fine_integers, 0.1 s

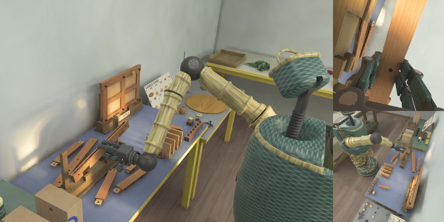R 804 115 168, 100 -1 -10, 10 17 98, 41. Base. Camera 87 1049 995, 36 -81 -46, -89 -45 8
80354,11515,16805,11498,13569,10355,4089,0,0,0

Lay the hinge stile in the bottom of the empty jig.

81132,12502,13280,11984,12391,11631,2729,-6,0,-3
